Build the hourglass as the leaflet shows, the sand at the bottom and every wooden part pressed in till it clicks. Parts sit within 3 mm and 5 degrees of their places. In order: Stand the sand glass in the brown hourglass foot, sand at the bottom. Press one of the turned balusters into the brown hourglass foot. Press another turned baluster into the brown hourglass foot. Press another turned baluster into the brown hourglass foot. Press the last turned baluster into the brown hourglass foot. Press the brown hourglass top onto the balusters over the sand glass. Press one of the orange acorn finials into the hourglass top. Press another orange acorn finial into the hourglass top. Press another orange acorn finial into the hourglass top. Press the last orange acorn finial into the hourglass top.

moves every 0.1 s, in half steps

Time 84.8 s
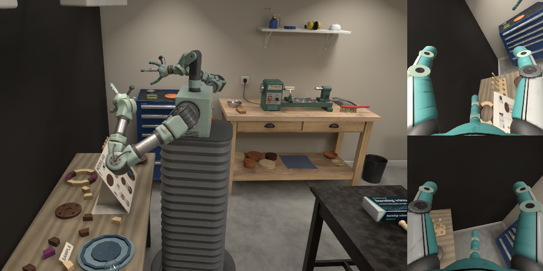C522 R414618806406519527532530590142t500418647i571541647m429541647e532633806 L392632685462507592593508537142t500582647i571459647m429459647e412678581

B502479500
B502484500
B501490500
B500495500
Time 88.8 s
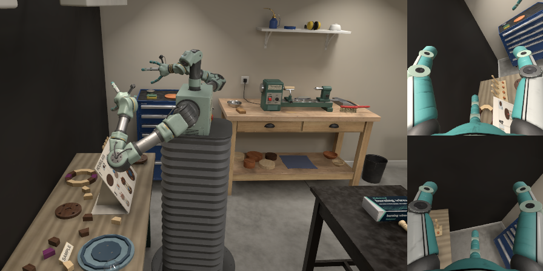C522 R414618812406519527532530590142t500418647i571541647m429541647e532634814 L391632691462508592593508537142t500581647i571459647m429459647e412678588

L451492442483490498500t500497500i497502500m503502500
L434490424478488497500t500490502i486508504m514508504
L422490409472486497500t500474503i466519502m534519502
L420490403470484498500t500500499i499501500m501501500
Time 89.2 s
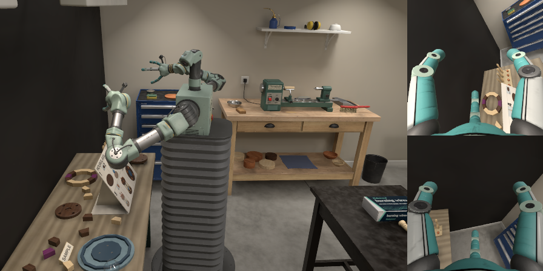C522 R414618812406519527532530590142t500418647i571541647m429541647e532634814 L380631679456520588590512542113t500567650i554469651m446469651e413667577

L422492399469482497500t500490501i485509500m515509500
L423494398471482495500t500518495i523487494m477487494e518434445
L428496397472480494500e520440451
L433500394472480494500e520446458
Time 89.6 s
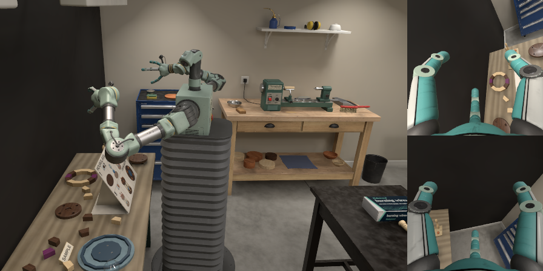C522 R414618812406519527532530590142t500418647i571541647m429541647e532634814 L365631661448537577585518549122t500572648i558466649m442466649e416655566

L438502391471478492500e522448460
L444506388473478491500t500501500
L450510386474476490500
L454514385477476490500
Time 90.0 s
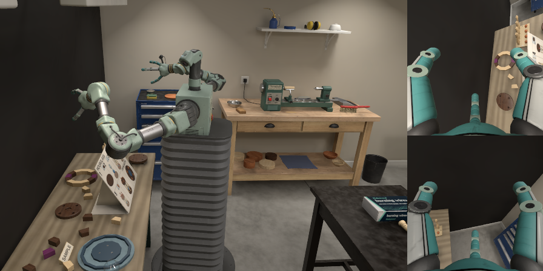C522 R414618812406519527532530590142t500418647i571541647m429541647e532633814 L354633641441551562579523556137t500577647i566462647m434462647e421646559

L462516385478474489500
L470520386478472489500
L479524384480472488500
L487528385480470488500
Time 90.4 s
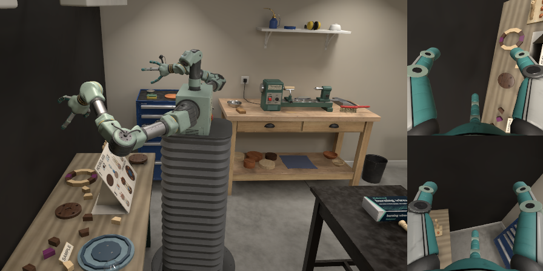C522 R414618812406519527532529590142t500418647i571541647m429541647e532633814 L347637619436563545571526565138t500577647i566462647m434462647e426640553

L494532384484470487500
L501534386486468488500
L510538387487468487500
L517540389487468487500
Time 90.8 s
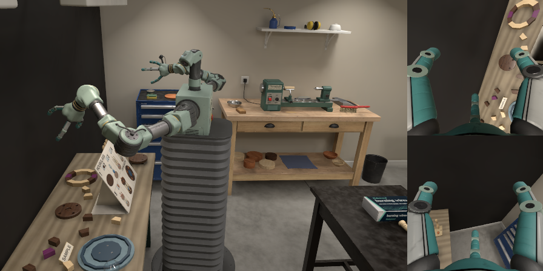C522 R414618812406519527532529590142t500418647i571541647m429541647e532633814 L347644598435571526560527575138t500577647i566462647m434462647e434637547

L522542393490468488500
L527544396491468489500
L534546398494468489500
L539546402494468492500
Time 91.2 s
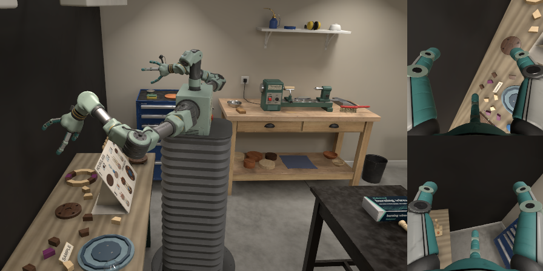C522 R414618812406519527532529590142t500418647i571541647m429541647e532633814 L351652579437577509546528584138t500577647i566462647m434462647e443637541

L545548405495468491500
L547548408495468491500
L551548410497468493500
L554550413498468494500
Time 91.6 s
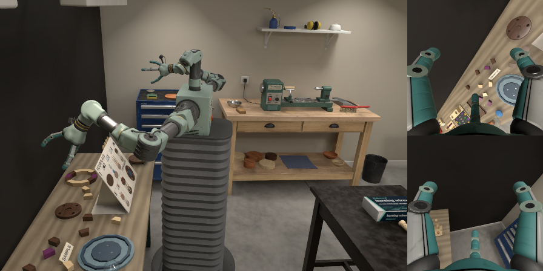C522 R414618812406519527532529590142t500418647i571541647m429541647e532633814 L359661561441580495530528591138t500577647i566462647m434462647e454637536

L557550414498468494500
L559550417498468494500
L562550420499468496500
L564550423499470496500
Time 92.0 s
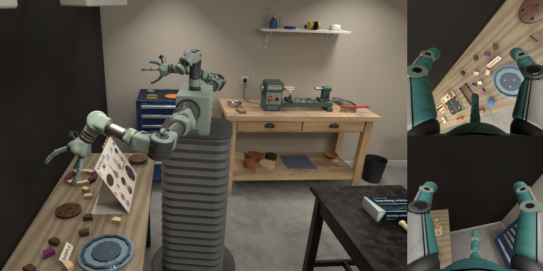C522 R414618812406519527532529590142t500418647i571541647m429541647e532633814 L369671546446582482512528595138t500577647i566462647m434462647e467634533

L565550425499470496500
L568552425499470496500
L569552429500470497500
L570552431500470497500
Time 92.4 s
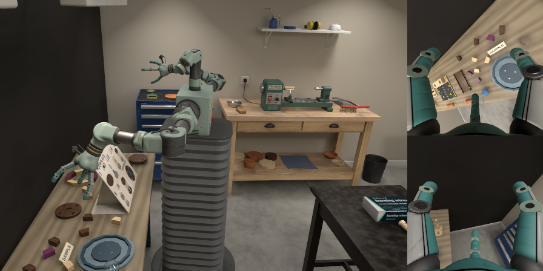C522 R414618812406519527532529590142t500418647i571541647m429541647e532633814 L381681532452583472494528596138t500577647i566462647m434462647e478630532

L572550433500470500500
L573550434500470500500
L574550436500472500500
L574550436499472498500
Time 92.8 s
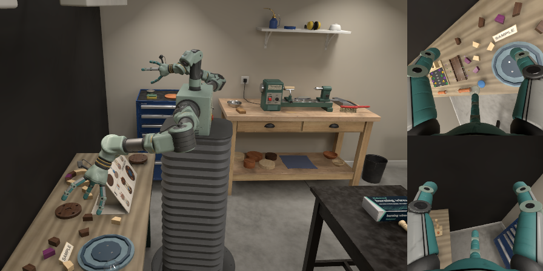C522 R414618812406519527532529590142t500418647i571541647m429541647e532633814 L394690519458583464477528593138t500577647i566462647m434462647e487625532

L575550437499472498500
L575550440500472500500
L576550442500472500500
L578550440498472501500
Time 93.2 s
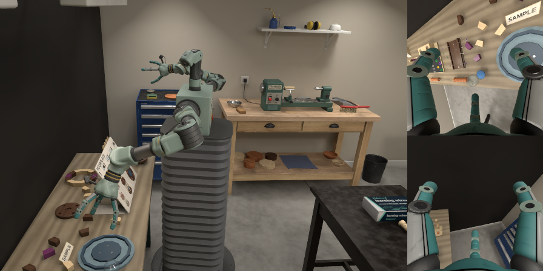C522 R414618812406519527532529590142t500418647i571541647m429541647e532633814 L407700508465583457461528588138t500577647i566462647m434462647e492622532

L577550443498472501500e522502503
L577550443498472501500
L577548446498472501500
L574546448497474502500
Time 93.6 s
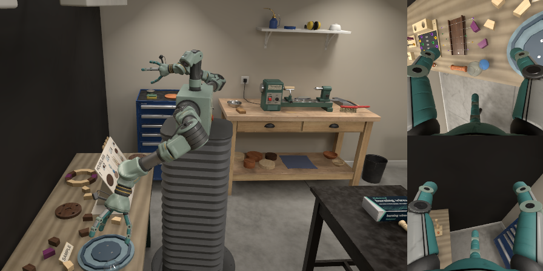C522 R414618812406519527532529590142t500418647i571541647m429541647e531634814 L421710497472583451446529579138t500577647i566462647m434462647e496622533

L562538456497480502500
L548528467500484503500
L529514482
L513504494500496500500
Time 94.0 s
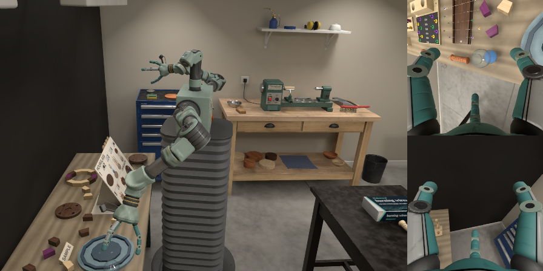C522 R414618811406519527532529590142t500418647i571541647m429541647e531634814 L431716490476582448437528573138t500577647i566462647m434462647e497623533

hold
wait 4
L503496500
hold
hold
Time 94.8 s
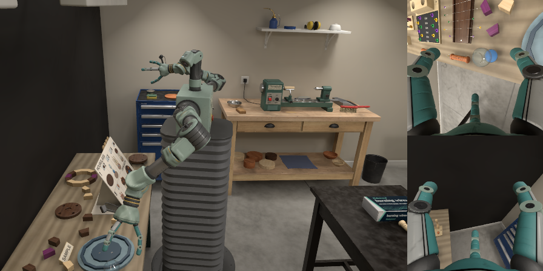C522 R414618812406519527532529590142t500418647i571541647m429541647e531634814 L431716490477582448437529572138t500577647i566462647m434462647e497623533

L499512498t500491500i493504500m507504500
L493530495t500487500i489506500m511506500
L489548493i490506500m510506500
L487556490t500493500i490506500m510506500
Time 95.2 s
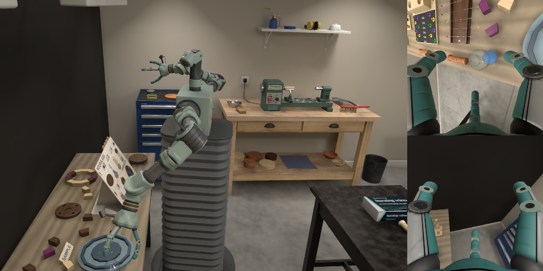C522 R414618812406519527532529590142t500418647i571541647m429541647e531634814 L430720490477582448437529573116t500566647i557467647m443467647e494625532

L488560484t500496500i490506500m510506500
L487558480t500496500i490506500m510506500
L488550479t500495500i490506500m510506500
L489540480t500493500i490506500m510506500
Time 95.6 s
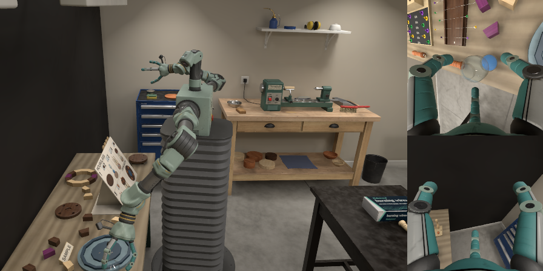C522 R414618811406519527532529590142t500418647i571541647m429541647e531634814 L427732486477582448437529573092t500559647i545474647m455474647e486631531

L494524487t500492500i490506500m510506500
Lt500491500i490506500m510506500
Lt500491500i489506500m511506500
Lt500491500i490506500m510506500
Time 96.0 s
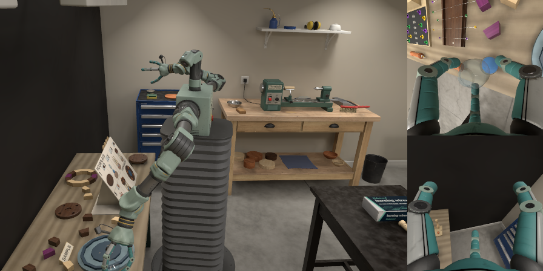C522 R414618811406519527532529590142t500418647i571541647m429541647e532634814 L426735484477582448437529573067t500548647i533481647m467481647e483633531

Lt500489500i495502500m505502500
Lt500488500i496502500m504502500
Lt500488500
Lt500499499i494503498m506503498
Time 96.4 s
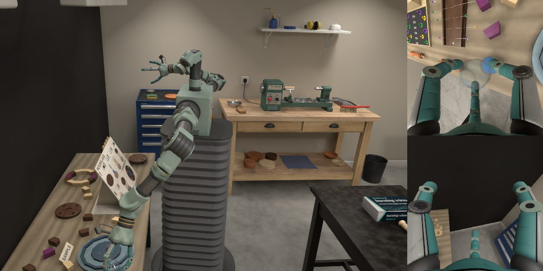C522 R414618812406519527532529590142t500418647i571541647m429541647e531634814 L426735484477582448437529572053t500536647i529483647m471483647e483633531

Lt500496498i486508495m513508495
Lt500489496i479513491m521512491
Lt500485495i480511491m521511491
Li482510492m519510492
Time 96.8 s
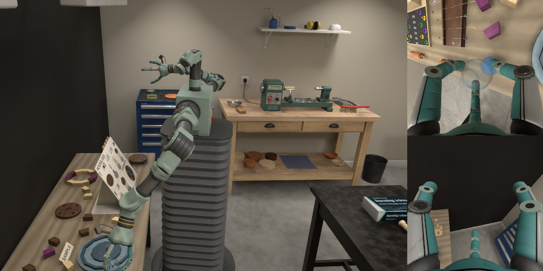C522 R414618811406519527532529590142t500418647i571541647m429541647e531634814 L426735484477582448437529573048t500537646i526486645m474486645e483634531

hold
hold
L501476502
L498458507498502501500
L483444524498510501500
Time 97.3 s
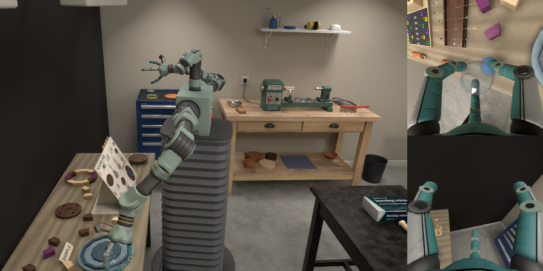C522 R413618811406519527532529590142t500418647i571541647m429541647e531634814 L426732484477582447438529573035t500532645i519489643m480488644e485632531

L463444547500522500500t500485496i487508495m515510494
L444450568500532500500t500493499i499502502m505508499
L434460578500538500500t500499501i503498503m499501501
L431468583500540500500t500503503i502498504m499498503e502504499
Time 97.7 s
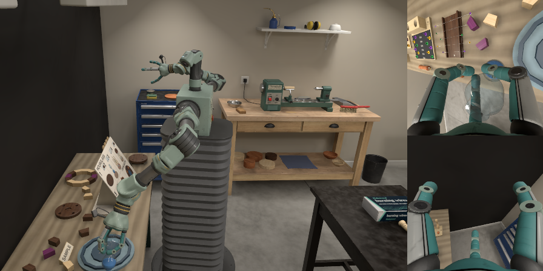C522 R414618812406519527532529590142t500418647i571541647m429541647e531634814 L417724495468582452451529582014t500522643i511495641m490496641e488629531

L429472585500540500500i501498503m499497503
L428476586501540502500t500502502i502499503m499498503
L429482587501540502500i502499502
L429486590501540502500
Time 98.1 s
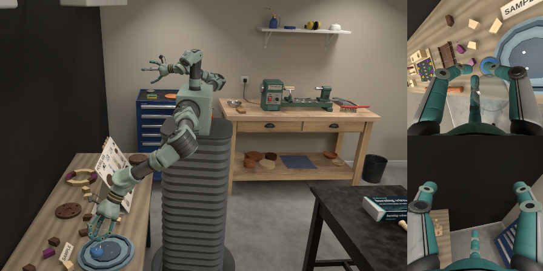C522 R414618811406519527532529590142t500418647i571541647m429541647e532633814 L403720510457582461473529592021t500526645i513493645m487492644e486630531

L428490593500540500500t500502501i511493502m489494502
L428494596500540500500t500506501i514491502m485492502
L438496580500534500500
L465496549
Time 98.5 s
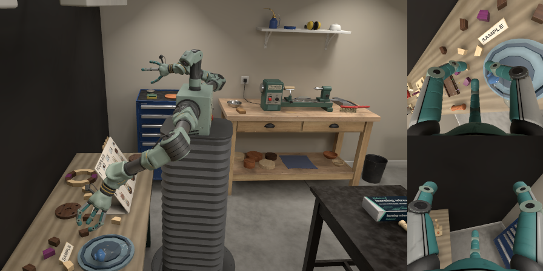C522 R414618812406519527532529590142t500418647i571541647m429541647e532633814 L390719527449582473495529596042t500530646i524486647m476486646e479634531

hold
hold
Li501500500
L503498500
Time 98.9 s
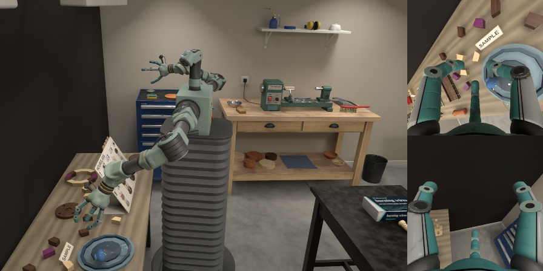C522 R414618812406519527532529590142t500418647i571541647m429541647e532633814 L388718529448582474498529596047t500532646i527484647m473484646e478634531

L504500505502502499500
L507506512503504498500
L512514521506508495500
L519522531511514494500
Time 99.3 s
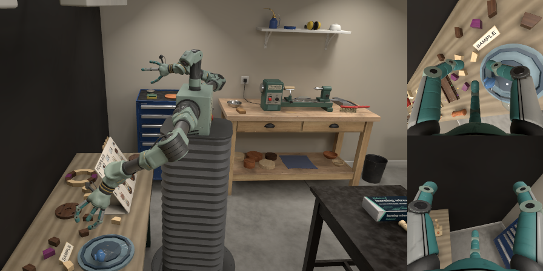C522 R414618812406519527532529590142t500418647i571541647m429541647e532633814 L389720531449583477501527596048t500532646i528484647m473484647e478634531

L527528543515518493500
L533532551519522492500
L539536561522524493500
L541536567526526494500
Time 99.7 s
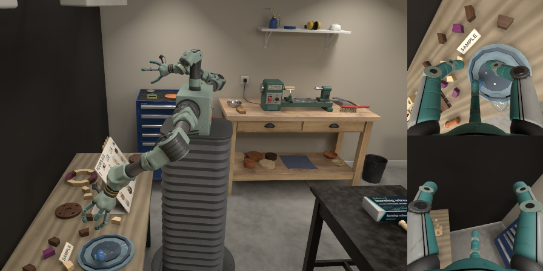C522 R414618812406519527532529590142t500418647i571541647m429541647e532633814 L394726540451587493514516598048t500532646i528484647m473484646e479634531

L543532573529524498500
L543526573528524500500
L542520572529520505500
L540512566529518510500
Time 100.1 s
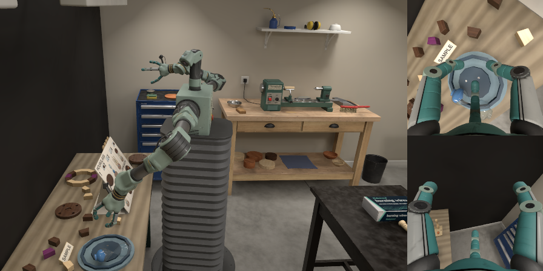C522 R414618812406519527532529590142t500418647i571541647m429541647e532633814 L401732554452586515529500596048t500532646i528484647m473484646e480633531

L538506557527512514500
L534502542522506518500
L528498529518500519500
L526498513512494521500
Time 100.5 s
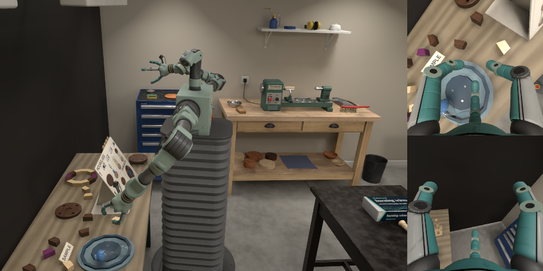C522 R414618812406519527532529590142t500418647i571541647m429541647e532633814 L407732562445578529534489593048t500532646i528484647m472484646e482632531

L525498496505488522500e507494502
L525498477496482521500
L527500460488478517500
L532504447480476513500
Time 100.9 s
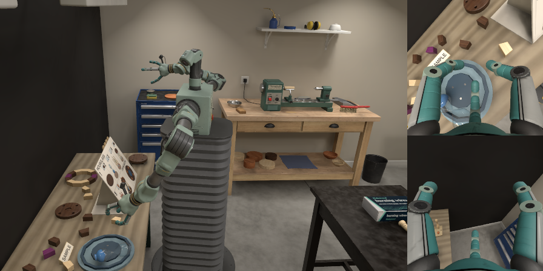C522 R414618812406519527532529590142t500418647i571541647m429541647e532633814 L411732559433570524527493596048t500532646i528484647m472484646e483630531

L537506437475476510500
L543508429471476505500
L548508428470478501500
L552508430469480497500
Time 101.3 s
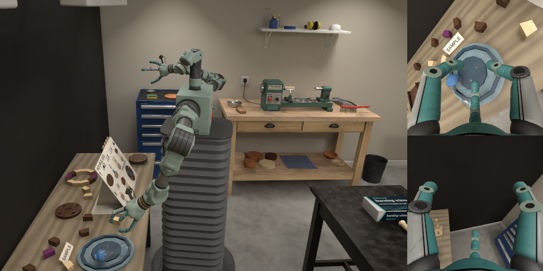C522 R414618812406519527532529590142t500418647i571541647m429541647e532633814 L418734547428569502513510599048t500532646i528484647m472484646e484629531

L551506436469482497500
L551504442471484492500
L547502450474486493500
L539500459478488492500
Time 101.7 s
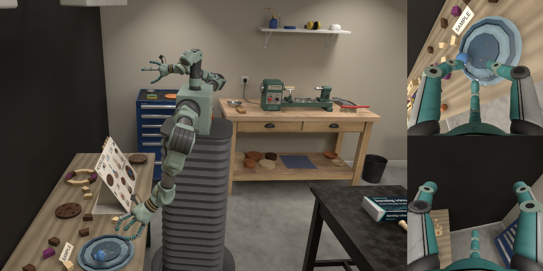C522 R414618812406519527532529590142t500418647i571541647m429541647e532633814 L426735535431570482504528596048t500532646i528484647m472484646e485627531

L530500471485492494500
L521498481489494496500
hold
L505498496
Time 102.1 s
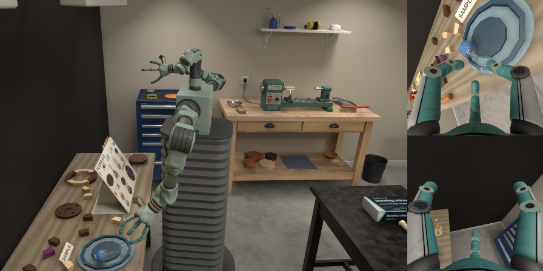C522 R414618812406519527532529590142t500418647i571541647m429541647e532633814 L431735531434571474501535594048t500532646i528484647m472484646e485627531

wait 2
L501498502
Lt500503500i502499500m498499500
L502510503t500511500i509495500m490494500
L502524503500496500500t500514500i512493500m488493500
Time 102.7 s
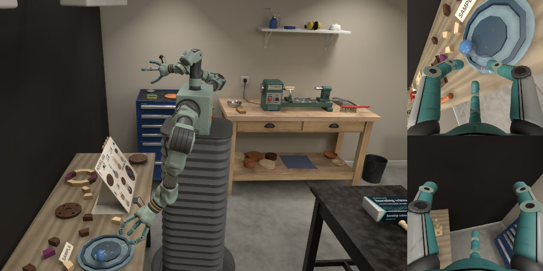C522 R414618812406519527532529590142t500418647i571541647m429541647e532633814 L431736531434571473500536593053t500535647i530483647m470483647e485627531

L501540504500494500500
L500546503500494500500
L496546501500494500500
L490540497
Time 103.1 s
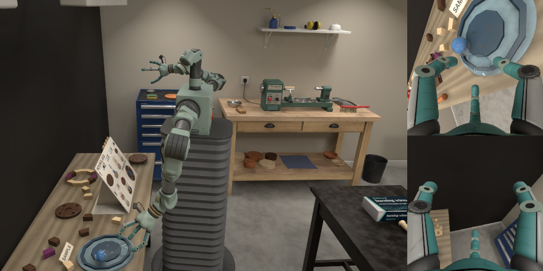C522 R414618812406519527532529590142t500418647i571541647m429541647e532633814 L430744531435571471497535593075t500546646i539477647m461477646e480635531

L485534494
L484530492
L483526491
L481522492
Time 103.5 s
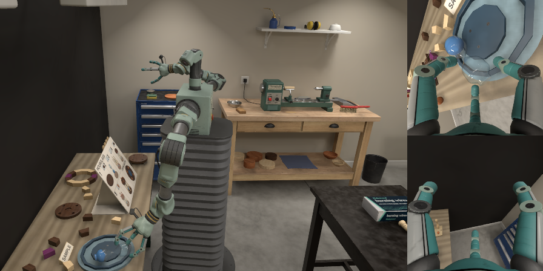C522 R414618812406519527532529590142t500418647i571541647m429541647e532633814 L427750530436571471496535593076t500546646i540477647m461477646e476641532

L488514494
hold
L500500500
hold
hold
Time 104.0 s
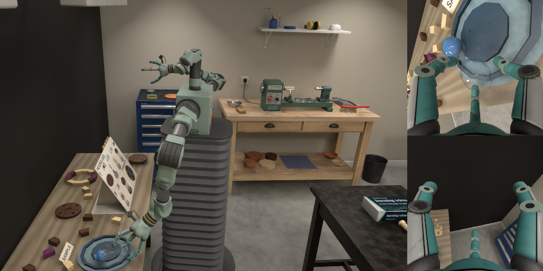C522 R414618812406519527532529590142t500418647i571541647m429541647e532633814 L425752529436571471496535593076t500546646i540477647m461477646e475643532

Lt500497500i498501500m502501500
Lt500489500i490506500m509505500
Lt500488500i489506500m510506500
Lt500488500i489506500m510506500
Lt500496499i494503498m506503499
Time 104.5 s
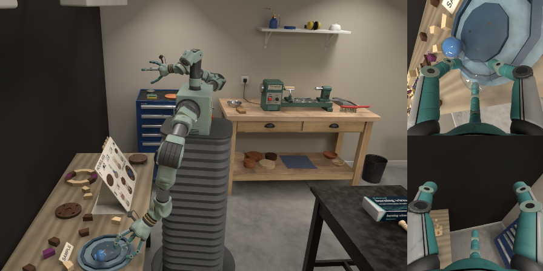C522 R414618812406519527532529590142t500418647i571541647m429541647e532633814 L425752529436571471496535593057t500536647i531482647m468482647e475643532

Lt500489497i485509495m515508495
Lt500481493i477514489m524514489
Lt500478491i474515487m527516487
Lt500479492i475514488
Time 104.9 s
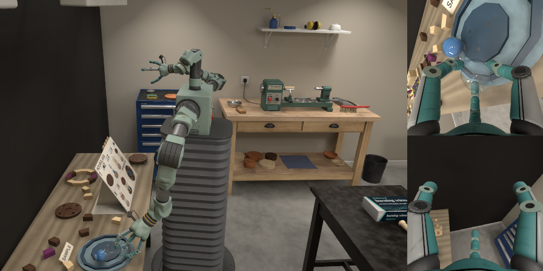C522 R414618812406519527532529590142t500418647i571541647m429541647e532633814 L425752529436571471496535593048t500532646i527485646m472483646e475643532

hold
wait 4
L503480500
L503462500503498500500
L493440501505494503500
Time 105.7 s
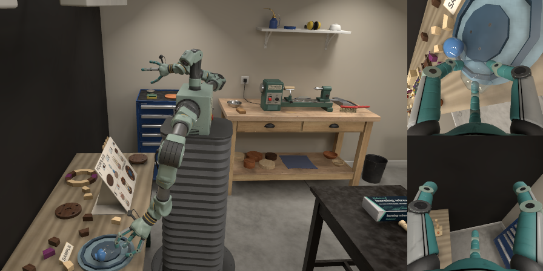C522 R413618811406519527532529590142t500418647i571541647m429541647e532633814 L425750529436571471496535594048t500532646i527484646m472483646e476641532

L484432502509490508500
L472442507516484513500
L465458507518480516500
L459470510522476518500
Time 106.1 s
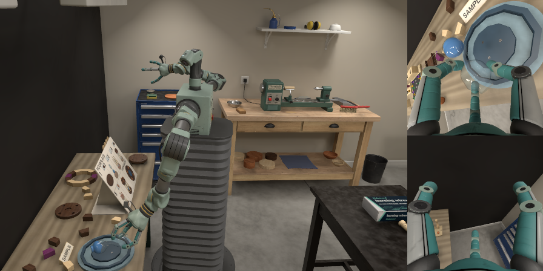C522 R414618812406519527532529590142t500418647i571541647m429541647e532633814 L421740530434569471486527595048t500532646i527484646m472483646e480634531

L458474508522476518500
L458474508523476520500
L459476507523476520500m525516488
L459474507523476520500
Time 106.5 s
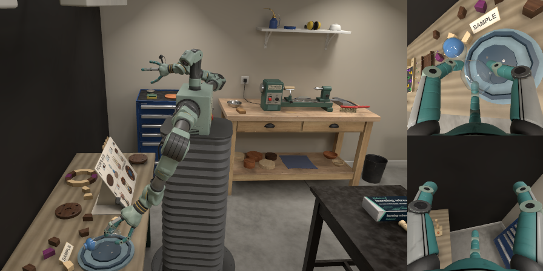C522 R413618812406519527532529590142t500418647i571541647m429541647e532633814 L413736531431566470469510595048t500532646i527484646m472483646e480634531

L461474508523478520500
L459474510523478520500
L459474510525478518500
L458474508525478518500
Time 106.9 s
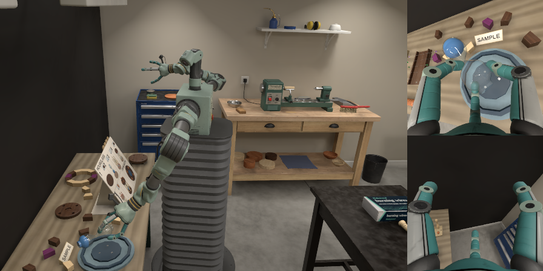C522 R414618812406519527532529590142t500418647i571541647m429541647e532633814 L406732533428562470457494590048t500532646i527484646m471484646e479635531

L459476507525478518500
L459476507523480520500
L461476508525480518500
L461476508524480517500
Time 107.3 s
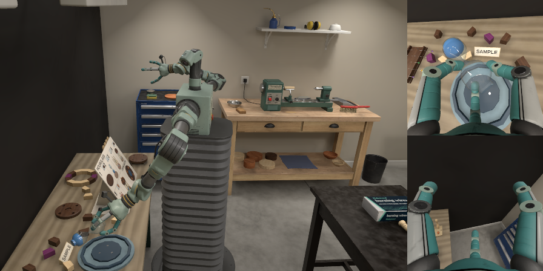C522 R414618812406519527532529590142t500418647i571541647m429541647e532633814 L397728534425559470446473580048t500532646i527484646m471484646e477636532

L462476507524482517500
L469480507518486513500
L481484505513490510500
hold
